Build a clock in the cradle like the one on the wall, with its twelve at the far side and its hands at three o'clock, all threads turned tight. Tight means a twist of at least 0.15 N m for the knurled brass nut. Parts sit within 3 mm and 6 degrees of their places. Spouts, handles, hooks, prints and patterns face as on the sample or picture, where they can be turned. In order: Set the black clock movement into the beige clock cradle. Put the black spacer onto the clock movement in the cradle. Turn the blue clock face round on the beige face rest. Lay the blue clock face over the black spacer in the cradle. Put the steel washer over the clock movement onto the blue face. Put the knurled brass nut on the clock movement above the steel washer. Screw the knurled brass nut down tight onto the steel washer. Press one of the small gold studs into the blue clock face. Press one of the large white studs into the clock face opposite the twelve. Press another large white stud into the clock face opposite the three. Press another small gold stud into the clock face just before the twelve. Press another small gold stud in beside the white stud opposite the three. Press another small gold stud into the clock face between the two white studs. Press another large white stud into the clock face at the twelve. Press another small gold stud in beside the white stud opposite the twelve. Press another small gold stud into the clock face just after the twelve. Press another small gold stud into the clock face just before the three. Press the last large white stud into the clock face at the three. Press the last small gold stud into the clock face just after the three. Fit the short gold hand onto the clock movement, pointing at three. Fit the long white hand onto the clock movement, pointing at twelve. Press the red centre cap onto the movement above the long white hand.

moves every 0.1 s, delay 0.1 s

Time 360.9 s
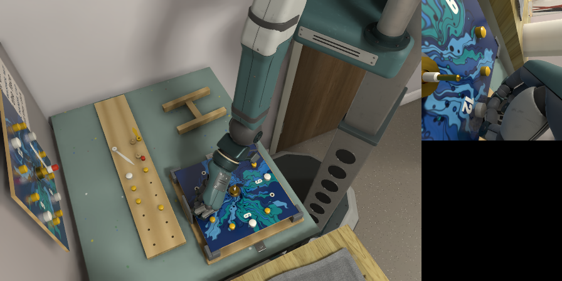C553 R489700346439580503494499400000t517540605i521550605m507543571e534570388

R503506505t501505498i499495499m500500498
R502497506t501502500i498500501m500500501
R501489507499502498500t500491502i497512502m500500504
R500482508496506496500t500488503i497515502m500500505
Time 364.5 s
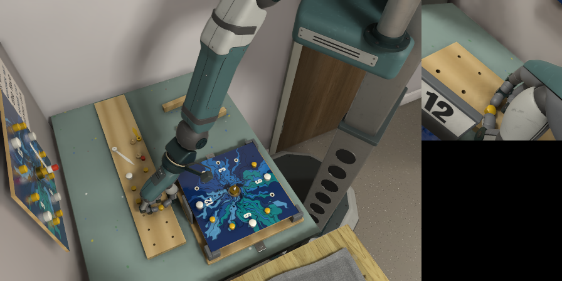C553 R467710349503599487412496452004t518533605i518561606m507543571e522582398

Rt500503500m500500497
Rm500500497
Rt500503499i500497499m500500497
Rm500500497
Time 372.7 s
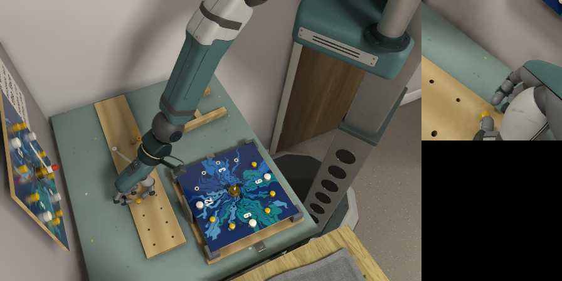C553 R452707353502599487409496459011t518529606i517565608m506544574e519585403

R500504501
R500509501500500500500i500499499
R501510500t500502500i500497499m500500499
R500507500t500501500i500499500m500500501
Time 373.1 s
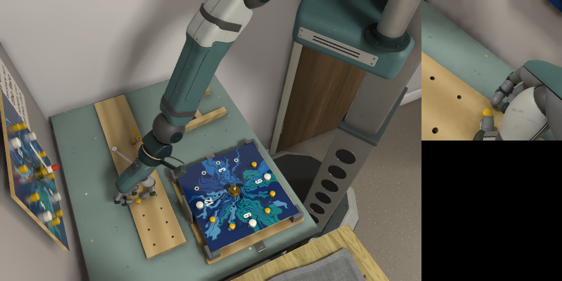C553 R452709353501599487409496459011t518529606i517565608m506544574e518586403

R501504500t500502499i500498499m500500499
Rt500504499i501496499m500500497
Ri501497499
Rt500504500i500496499m500500497
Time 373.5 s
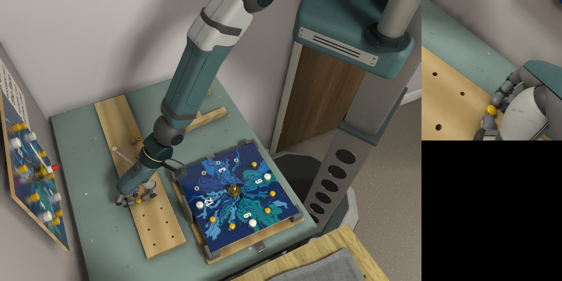C553 R452710353501599487409496459007t518531605i518563607m506544573e519588403

R500501500t500504500i500497499m500500497
Ri500497499m500500497
Rt500504499i500497499m500500497
Ri500496499m500500497
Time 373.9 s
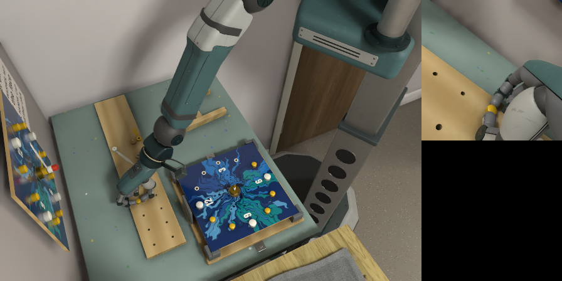C553 R452710353501599487409496459002t518535605i518560606m506544568e519588403

Ri501496499m500500497
Rm500500497
Rt501504499i501495498m500501498
Ri500496499m500501498
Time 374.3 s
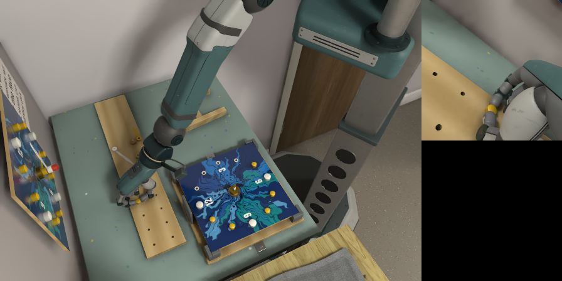C553 R452710353501599487409496459002t518535605i519560607m506544565e519588403

R500499500t500503500i500497499
R500497500t500502500
R500491500t500501500i500498499m500500501
R501485500t500501500i500499500m500500503
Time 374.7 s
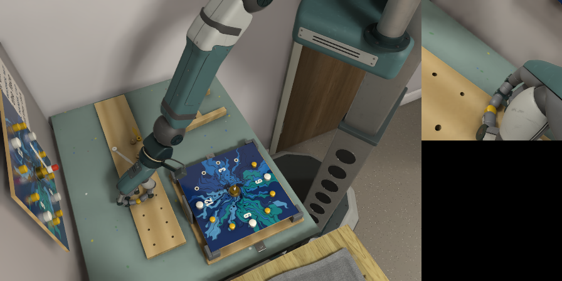C553 R452710353501599487409496459002t518535606i518559607m506545563e519588403

R508482502m500499504
R518482503500499500500
R530482504500497500500t500502499i500498499m500500502
R540482506500497500500
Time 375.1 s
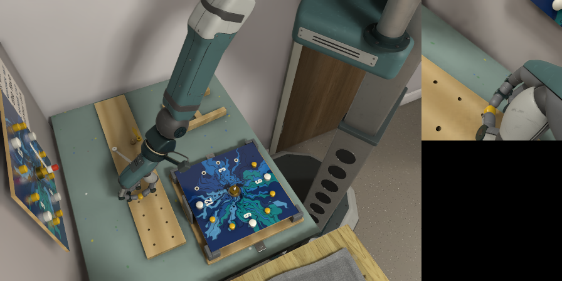C553 R455703354501599486409495459002t518534606i518560608m506544566e519579403

R546485507500496500500
R549490507500496499500m500500501
R549496506500496499500
R546501505500495499500
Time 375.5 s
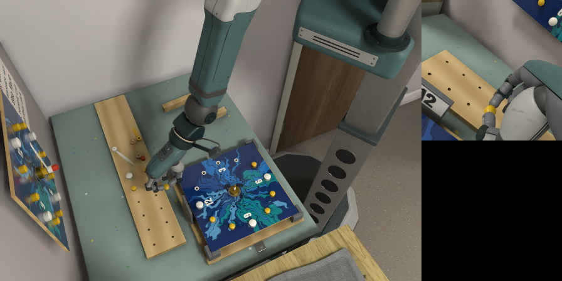C553 R474697357502599486411495454002t518534606i518560608m506544567e524565401

R535506504501496500500m500500501
R524510503
R512507501500499499500
hold
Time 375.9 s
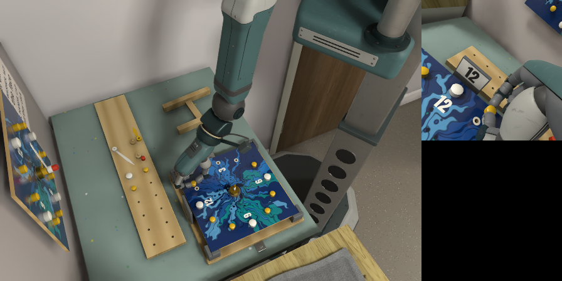C553 R489699360502599487414495449002t518534606i518560608m506544568e527563398

hold
hold
R500505500
R500509500
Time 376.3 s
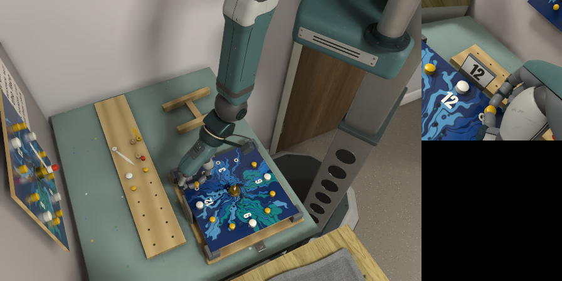C553 R490699360503599487414496449002t518534606i518560608m506544569e527563397

R501509500
R500506500t500501500i500499500
R500504500
Rt500499500i500501500
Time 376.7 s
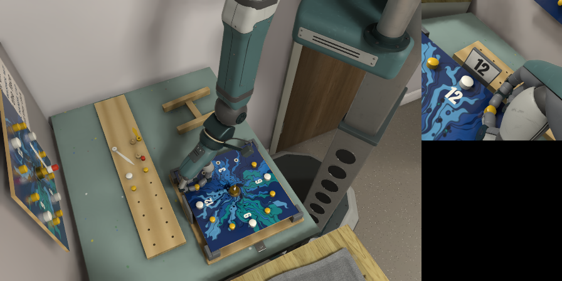C553 R490703359503599487414496449002t518534606i518560608m506544569e526566397

R500499500t500497501i500503500
R500497500
R500494500t500498500
R500492501501499500500t500505500i500495500m500500506
